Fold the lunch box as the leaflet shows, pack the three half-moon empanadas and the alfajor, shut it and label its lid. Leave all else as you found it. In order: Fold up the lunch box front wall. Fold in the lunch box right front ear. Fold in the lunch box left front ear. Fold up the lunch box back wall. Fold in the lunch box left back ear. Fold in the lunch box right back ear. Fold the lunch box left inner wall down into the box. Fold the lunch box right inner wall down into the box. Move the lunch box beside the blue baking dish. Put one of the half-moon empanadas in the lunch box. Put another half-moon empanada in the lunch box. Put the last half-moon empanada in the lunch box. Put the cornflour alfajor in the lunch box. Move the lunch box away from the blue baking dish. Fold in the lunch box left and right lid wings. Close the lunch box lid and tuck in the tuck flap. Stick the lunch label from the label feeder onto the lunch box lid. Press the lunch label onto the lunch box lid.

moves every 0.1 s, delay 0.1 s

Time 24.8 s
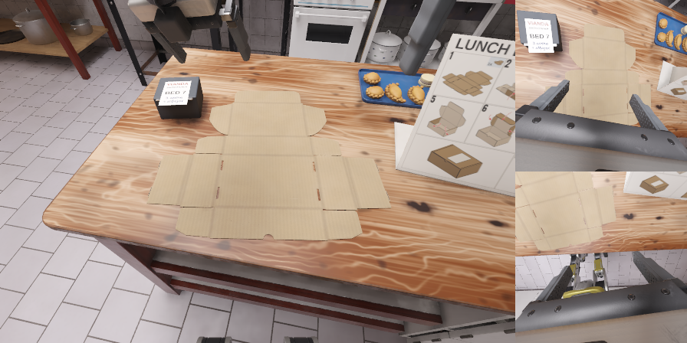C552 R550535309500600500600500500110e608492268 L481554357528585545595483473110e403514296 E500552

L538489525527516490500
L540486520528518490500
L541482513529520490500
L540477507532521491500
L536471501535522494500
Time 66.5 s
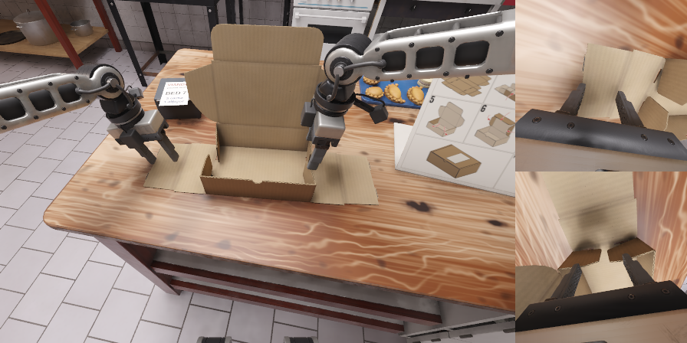C552 R528604345491600504490503401075e586523303 L439617352528596498596472491056e394547291 E500552

L508481501498500483500
L511484501498500485500
L512487501498500488500
L513491501
L513495501500500500484
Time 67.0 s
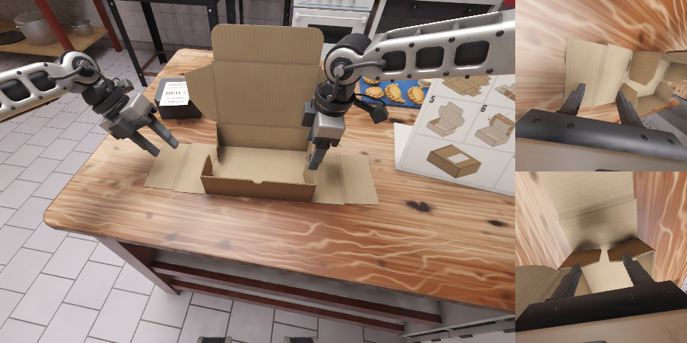C552 R528604345491600504490503401075e586523303 L444607352552586495585448492056e391548288 E500552

L509501501501500506500
L502506502501500509462
L495506503500500509500
L491504503500500508500
hold
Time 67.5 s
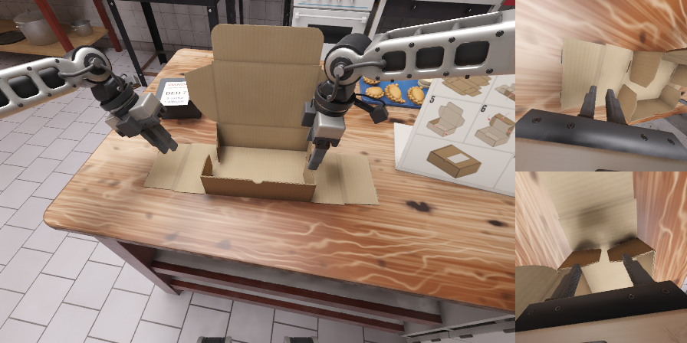C552 R528604345491600504490503401075e586523303 L445607352541591496591459491018e392547290 E500552

L498502502
hold
L500501502500500500482
hold
hold
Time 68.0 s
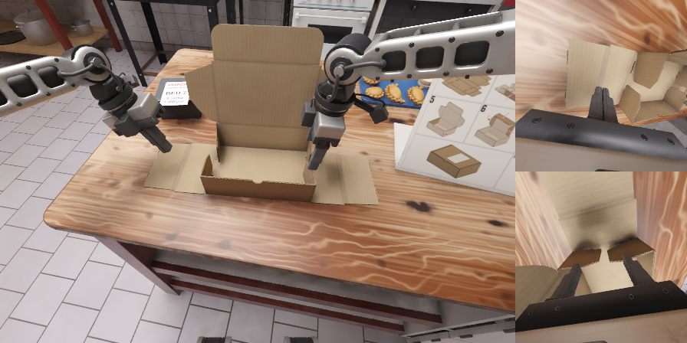C552 R528604345491600504490503401075e586523303 L444608352539592497592461491000e392546290 E500552

hold
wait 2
L504495502500500504500
L509483501500500511500
L516475500501500516500
L520475500501500518500
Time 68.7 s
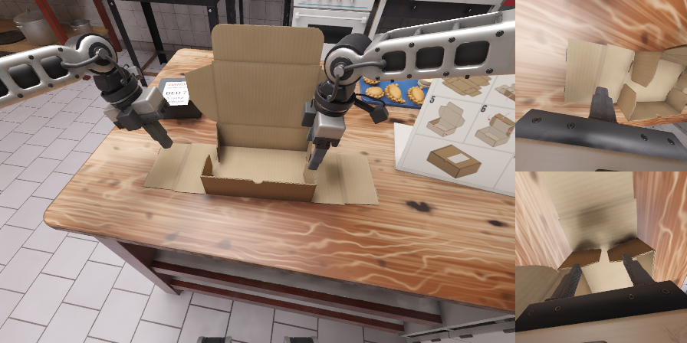C552 R528604345492600504490503401075e586523303 L447602351530595498595470491000e393543291 E500552

L523478500501500518500
L526481500501500519500
L529485499502500519500e535480523
L532488499502500519500
L533492499501500519500
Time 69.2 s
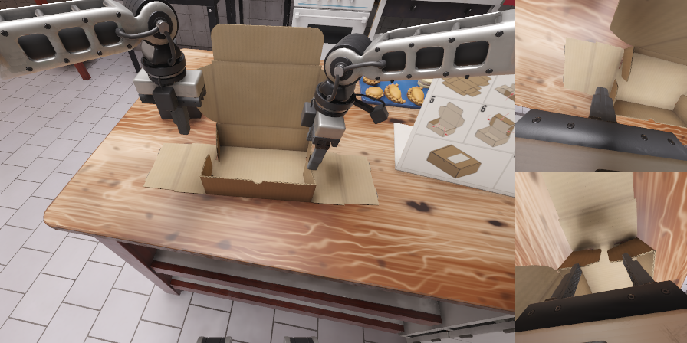C552 R528604345491600504490503401075e586523303 L460591350496600501599505490000e406533302 E500552

L533497499501500518500
L525500500501500514500
L512501501500500507500
hold
hold
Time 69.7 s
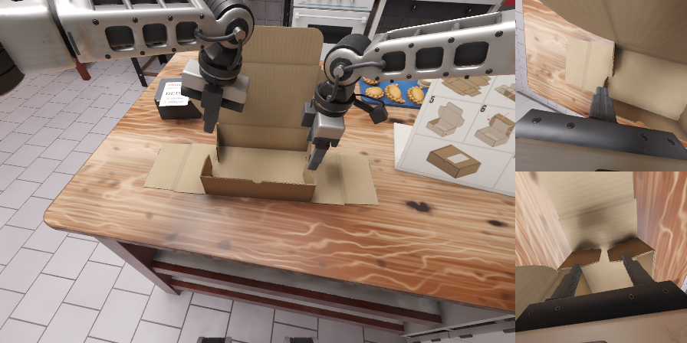C552 R528604345491600504490503401075e586523303 L472589349472596503596528491000e427529309 E500552

hold
L479504504499500494540
L457506506498500488540
L446507507498500485540
L449508507498500485517
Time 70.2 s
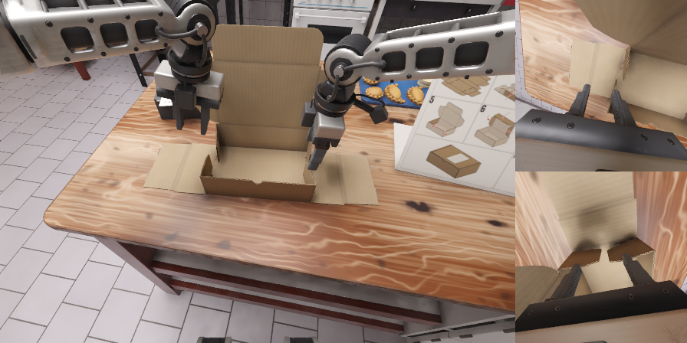C552 R528604345492600504490503401075e587523303 L460590350483599502598517491049e416530306 E500552

L451509507498500486500
L453514507498500487500
L466529506499500490500
L482545504499500495500
L494555503
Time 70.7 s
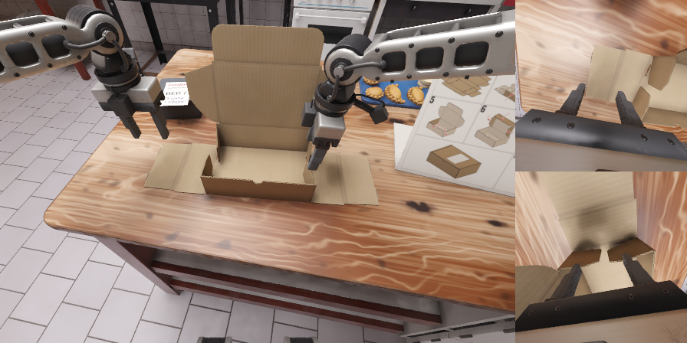C552 R528604345492600504490503401075e586523303 L437600352506600499599494490056e395536294 E500552

L499554502500500500500
L500539502
L500521502
L501508502
hold
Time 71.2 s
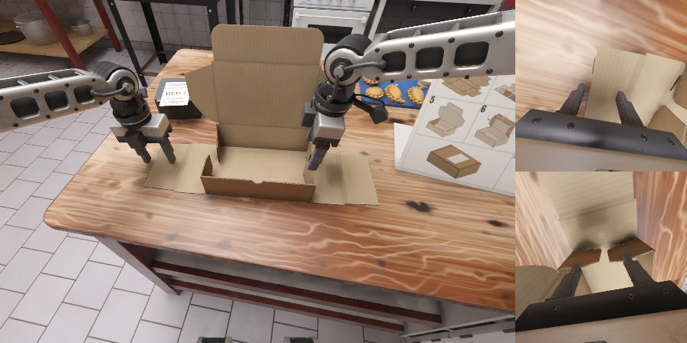C552 R528604345492600504490503401075e586523303 L436619352507600499599493490056e397545294 E500552

hold
hold
L501507502
L502512502
L507510501
L512505500
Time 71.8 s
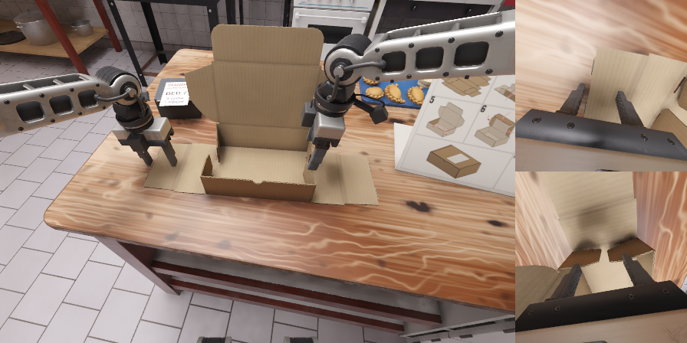C552 R528604345491600504490503401075e586523303 L436621353506600500599494491056e397547294 E500552

L513505500
hold
hold
hold
L505500501499500497500
L505496501499500496500
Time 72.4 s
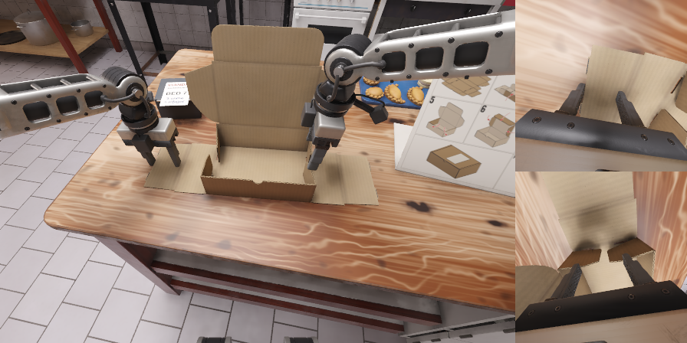C552 R528604345492600504490503401075e586523303 L438621352505600500599495491057e399547295 E500552

hold
hold
L505500501
hold
L505500501500501498500
L505494501499501495500
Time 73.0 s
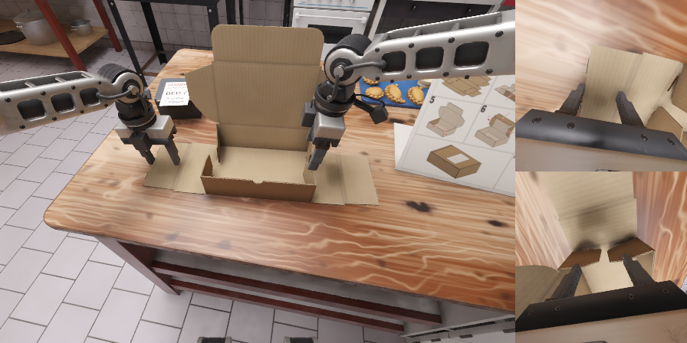C552 R528604345492600504490503401075e586523303 L438620352507600499599493491057e398546294 E500552

L505487501499500491500
L506483501499500488500
L508482501498501488500
L512482500498501490500e495494497
L512485501499500494500
